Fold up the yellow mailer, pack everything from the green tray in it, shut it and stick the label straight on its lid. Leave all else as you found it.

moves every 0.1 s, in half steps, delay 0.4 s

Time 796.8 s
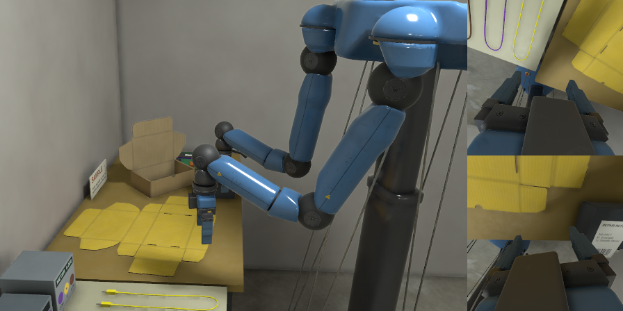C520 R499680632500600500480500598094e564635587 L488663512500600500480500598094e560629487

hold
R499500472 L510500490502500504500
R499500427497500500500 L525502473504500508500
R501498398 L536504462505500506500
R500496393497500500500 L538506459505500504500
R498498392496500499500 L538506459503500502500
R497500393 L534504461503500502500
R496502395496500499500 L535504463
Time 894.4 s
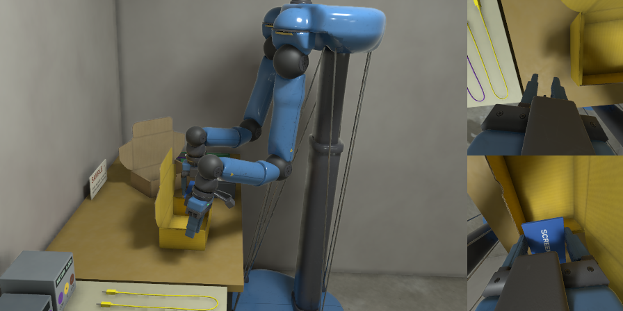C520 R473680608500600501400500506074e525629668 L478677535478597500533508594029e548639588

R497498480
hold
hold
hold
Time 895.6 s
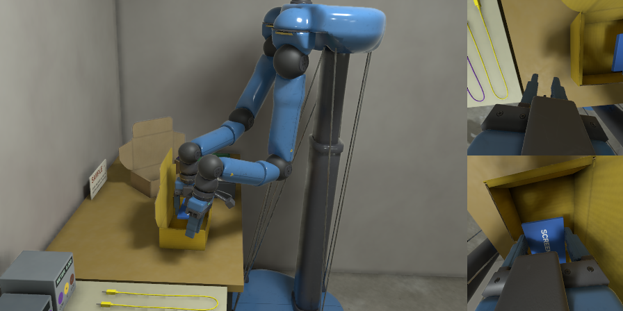C520 R471687582500600501400500505074e515613647 L478677535478597500533508594029e548639588

R500526497494500505515
R500514500
hold
R502504501499500502500
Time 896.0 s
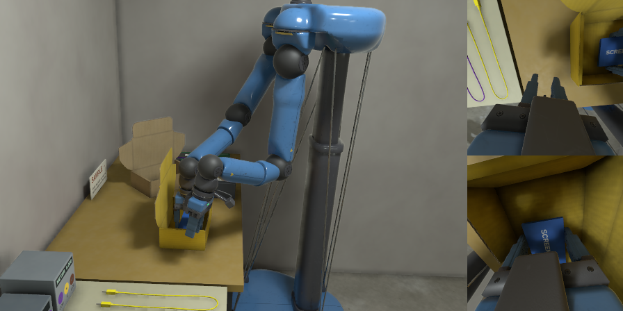C520 R471701583500600499400500505074e512608642 L478677535478597500533508594029e548639588

hold
hold
hold
hold
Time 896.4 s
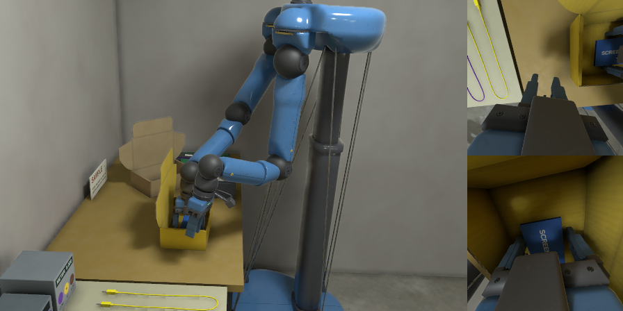C520 R470704582498600496400498505089e511607642 L478677535478597500533508594029e548639588

hold
L501500498
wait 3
R501476498
R501448498
R500434500
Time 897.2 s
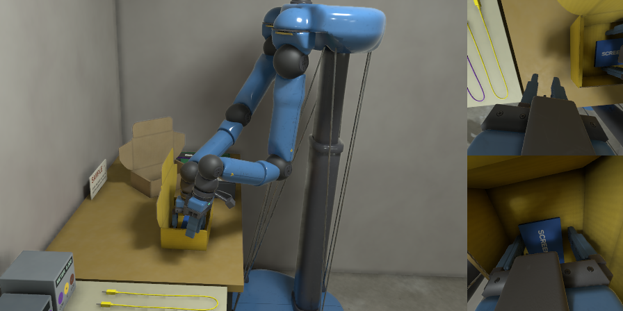C520 R470704582497600496400498504089e512608643 L478677535478597500533508594029e548639588

R504422508500502500500
R507408518500502500497
R517426548501504498500
R532462581502510497500
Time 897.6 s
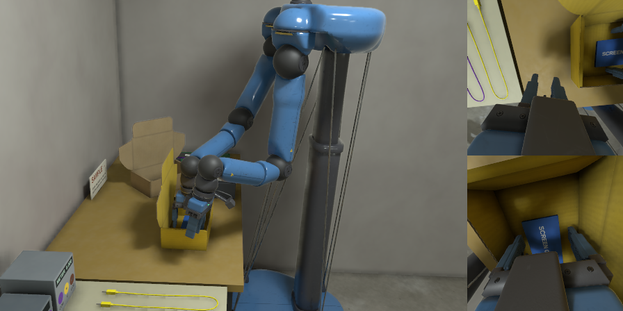C520 R470697582497600496400497505089e515613647 L478677535478597500533508594029e548639588

R539486601504512498500
R540492604504512498500
R541494605502512497497
R541496605502512497500
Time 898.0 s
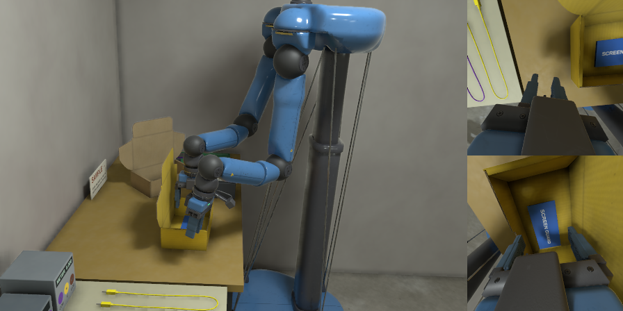C520 R473681589497600496400497507089e520621655 L478677535478597500533508594029e548639588

R540496604504512498500
R538496606504512498497
R536496606504514498500
R532496608502518497500
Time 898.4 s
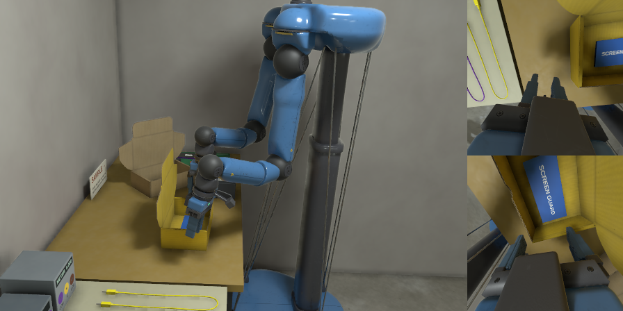C520 R482679612498600497401499516083e531633673 L478677535478597500533508594029e548639588

R524498608502522497500
R520498610503524500500
R515498611503526500500
R510498610501530498500
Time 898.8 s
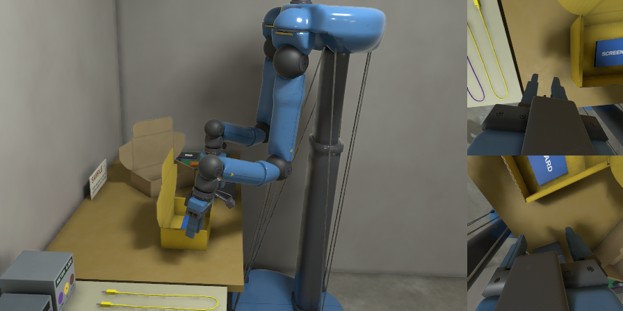C520 R489678635499600499404499526080e543638690 L478677535478597500533508594029e548639588

R506500609501532498500
R503500610502532501500
R500500610502534501500
R500500610503534500500
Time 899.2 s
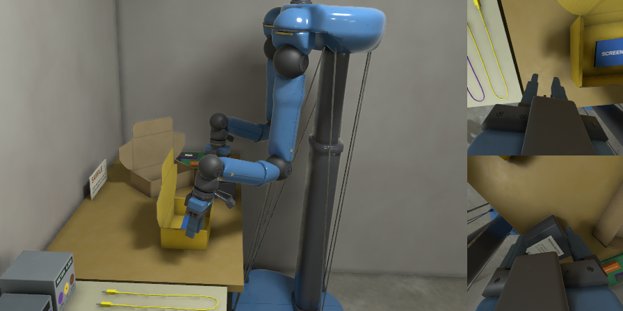C520 R493678660500600500410500544080e556639702 L478677535478597500533508594029e548639588

R502500611503534500500
R502500611503534500500
R502498611503532500500
R499498612502532501500
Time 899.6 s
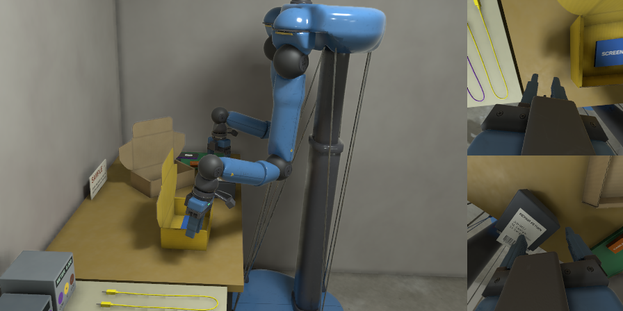C520 R493678684500600499424501565080e568637704 L478677535478597500533508594029e548639588

R499500612502534501500
R501500613503534500500
R501500613503534500500
R498500613503534500500
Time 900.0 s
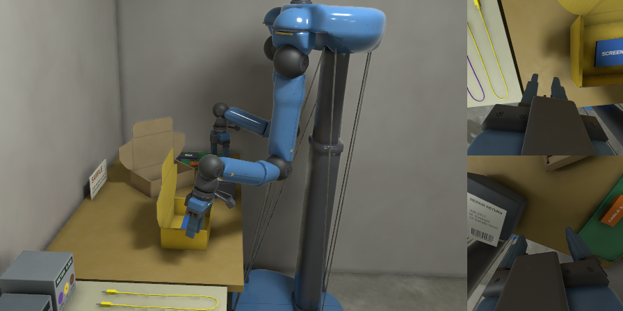C520 R494678708500600499443501582080e571636696 L478677535478597500533508594029e548639588

R489500612503532500500
R477498608501530498500
R461498603501528498500
R447498598503526500500
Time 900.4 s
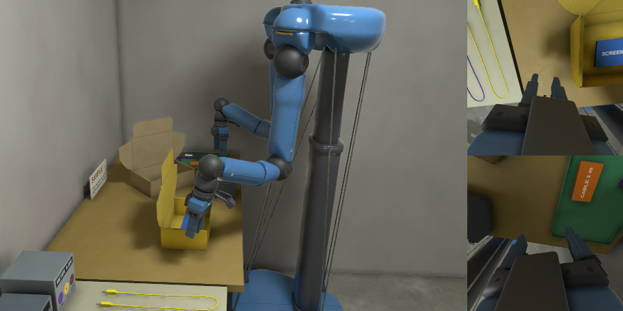C520 R494678732500600499466501594080e562638693 L478677535478597500533508594029e548639588

R433498587503520500500
R421498576500516500500
R414498568502514501500
R412498564502512501500
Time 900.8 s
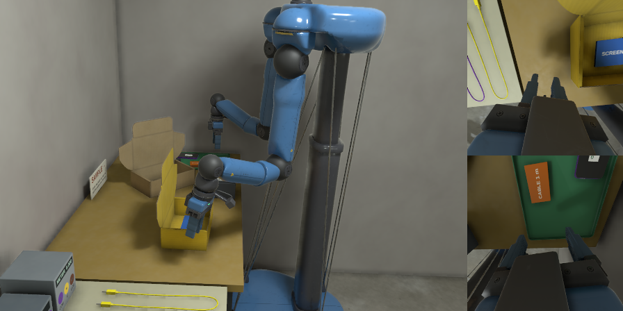C520 R487678755500600500487500599080e547639702 L478677535478597500533508594029e548639588

R419516555502510501500
R435538544502508501500
R460536527
hold
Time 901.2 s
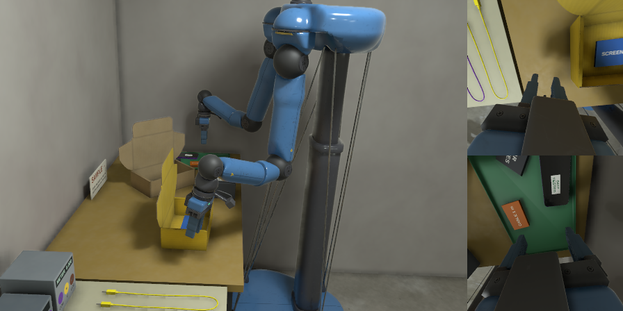C520 R470678772500600500500500600080e530634717 L478677535478597500533508594029e548639588

hold
R501498498
R498500499500502500476
R483516502
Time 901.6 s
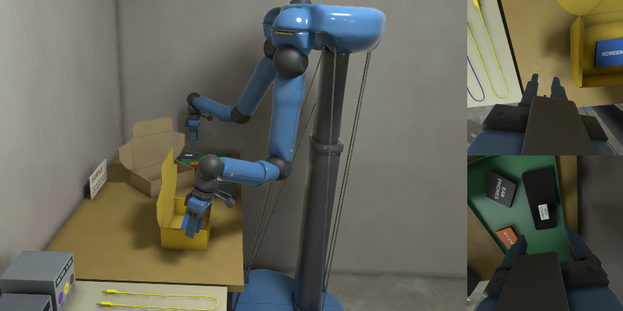C520 R458684780501600500505500600080e518628727 L478677535478597500533508594029e548639588

R462538504500502500460
R451552506500502500460
R448552506500502500473
R463548503
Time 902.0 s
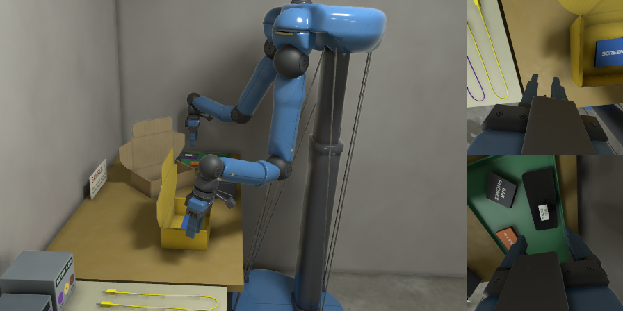C520 R457684780500600500506500600080e518628727 L478677535478597500533508594029e548639588

R487542500
R500534500
R500524500
R501514498
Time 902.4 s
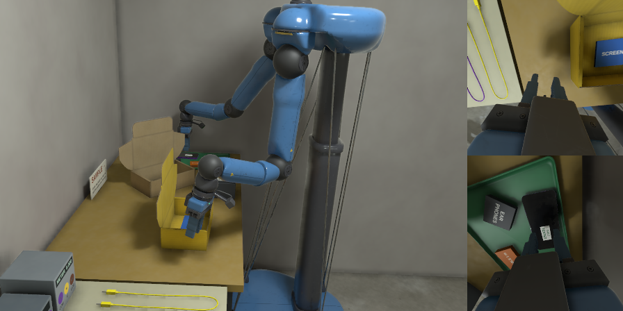C520 R447695781501600500507500600034e509622732 L478677535478597500533508594029e548639588

hold
hold
hold
R505502494
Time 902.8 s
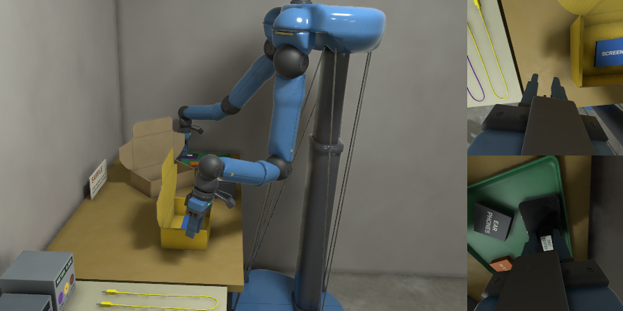C520 R446702781500600500507500600034e506619734 L478677535478597500533508594029e548639588

R509502484
R512502481
R512500481500500500520
R507490488
R502478497500500500540
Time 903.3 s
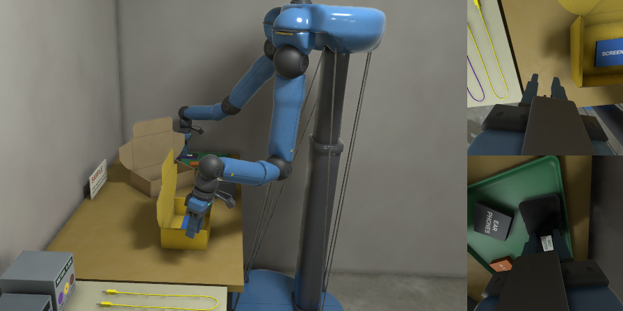C520 R446702780500600500507500600034e507619733 L478677535478597500533508594029e548639588

R499466502500500500540
R499462502500500500540
R500474500
hold
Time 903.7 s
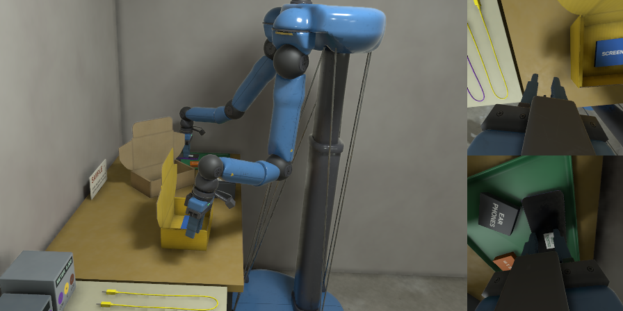C520 R448701777500600500507500600034e510623730 L478677535478597500533508594029e548639588

hold
hold
R495524506500498500500
R491546508
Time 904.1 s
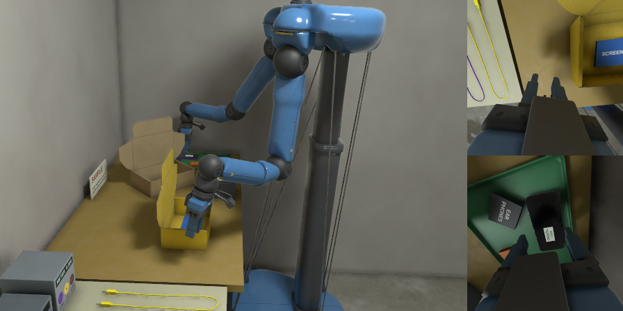C520 R448694777500600500507500600081e511624729 L478677535478597500533508594029e548639588

R494542505
R499526502500500500497
R499512502
R500504500
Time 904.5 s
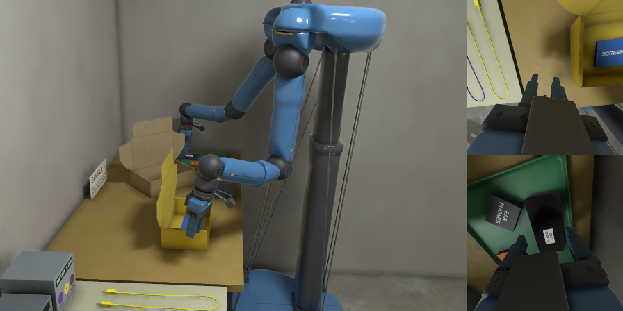C520 R448698777500600500506500600080e510623729 L478677535478597500533508594029e548639588

hold
R501500498500500500497
hold
R500500500500500500497
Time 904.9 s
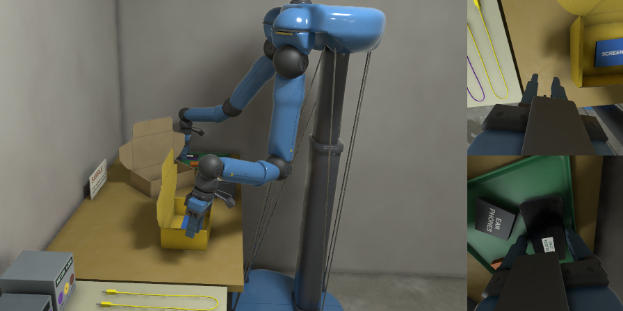C520 R447704778500600500506500600077e508621732 L478677535478597500533508594029e548639588

hold
R500500500500500500497
hold
R500496500500500500497
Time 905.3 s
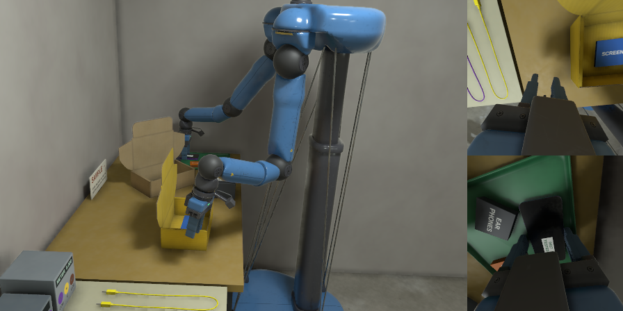C520 R447704778500600500506500600071e508621732 L478677535478597500533508594029e548639588

R500462500
R502418501500500500497
R513398492500498500500
R531404478500496500500
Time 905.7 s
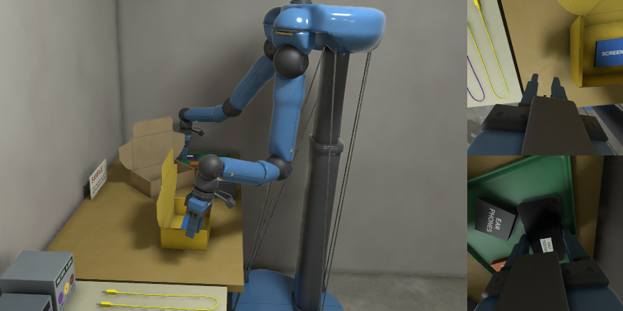C520 R447704778500600500506500600068e508621732 L478677535478597500533508594029e548639588

R555432463500492500500
R575464449500490500500
R585484439498490499500
R588490436498488499500
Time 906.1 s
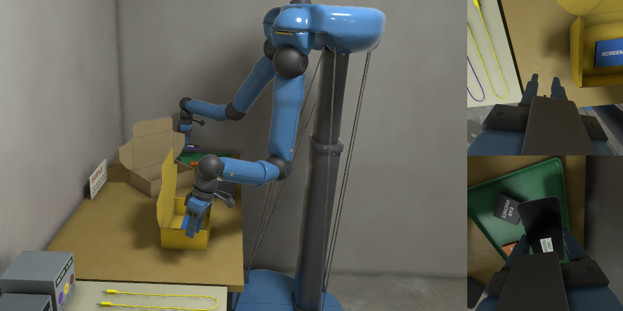C520 R449687777500600500505500600068e512624729 L478677535478597500533508594029e548639588

R581492428498484499500
R574492420498482499500
R560494413500478500500
R550496405500474500500
